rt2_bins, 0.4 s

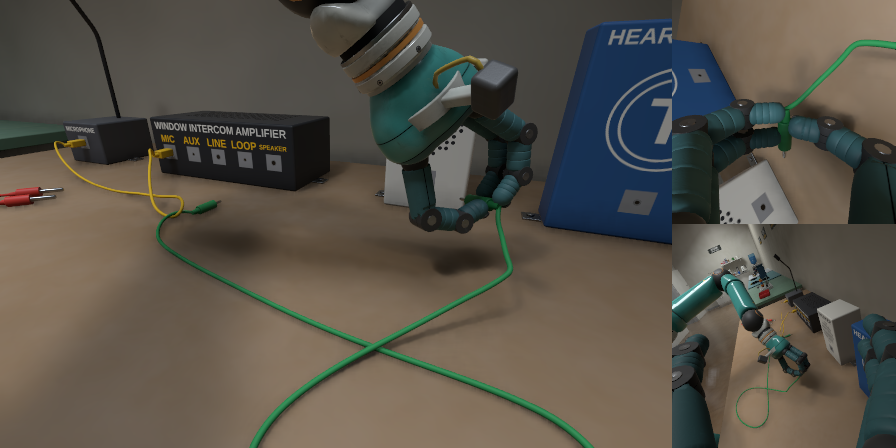R 482 -214 342, 19 98 -7, 93 -20 -29, 126, tips 0 -75 146, 12 74 147, -12 74 147. L 494 15 65, 34 -56 -76, -56 53 -64, 3, tips 0 12 130, 12 -7 130, -12 -9 131. Base. Head 23 24. Camera 187 36 170, 84 35 -41, 39 -92 0

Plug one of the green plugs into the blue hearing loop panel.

0 128 128 128 128 128 128 0 128 128 128 128 128 128 128 128 128 143 69 122 149 101 65 255 128 128 128 128 128 128 128 128 128 128 128 128 128 128
